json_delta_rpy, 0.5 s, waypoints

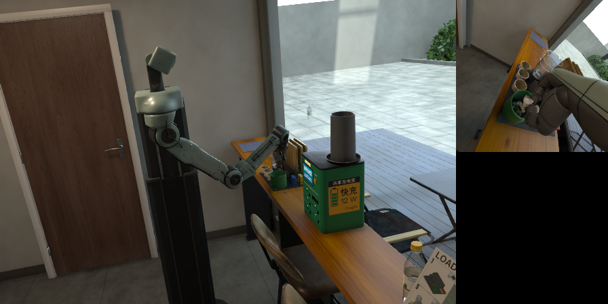R -200 590 127, 1 2 -100, -97 23 -1, 0, tips 22 44 130, 26 60 130, 8 54 77, -13 51 68. Base. Camera 1693 16 881, -94 15 -31, 19 98 -11

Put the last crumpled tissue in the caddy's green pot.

{"arm": {"position": {"x": -23.6, "y": 6.6, "z": -41.0}, "rotation": {"roll": -1.0, "pitch": 0.6, "yaw": -1.5}, "thumb": {"thumb_x": 0.8, "thumb_y": 8.8, "thumb_z": -4.1}, "index": {"index_x": 1.0, "index_y": -4.9, "index_z": -2.9}, "middle": {"middle_x": 0.0, "middle_y": 0.0, "middle_z": -0.2}, "ring": {"ring_x": -1.0, "ring_y": 1.0, "ring_z": -1.0}}, "base": {"forward": -0.1, "left": 0.0, "turn_left": 0.0}}
